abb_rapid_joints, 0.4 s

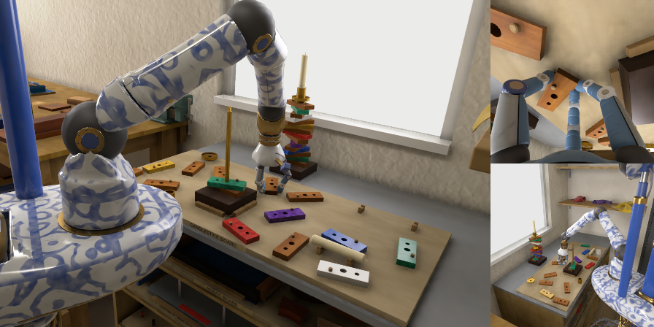R joints 20 51 46 103 -47 39 -98, 540 141 32, 9 12 -99, -84 54 -1, 25, tips 0 -39 148, 7 9 147, -7 9 147. Torso joints 576. Base. Camera -49 -721 499, 48 80 -36, 87 -49 5
MoveAbsJ [19.6,51.0,45.5,102.5,-47.3,39.4,-98.4], vmax, fine, tool0;
g_MoveTo 25.4;
Set_thumb [0.0,-39.0,148.0];
Set_index [7.3,9.2,147.4];
Set_middle [-7.3,8.6,147.3];
Set_torso [576.4];
Set_base [0.0,0.0,0.0];

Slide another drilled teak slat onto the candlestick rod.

MoveAbsJ [21.3,47.6,48.3,102.4,-44.0,42.7,-98.9], vmax, fine, tool0;
g_MoveTo 10.7;
Set_thumb [0.0,-14.3,140.2];
Set_index [1.5,-7.5,140.7];
Set_middle [-1.5,-8.0,140.6];
Set_base [0.1,0.0,0.0];
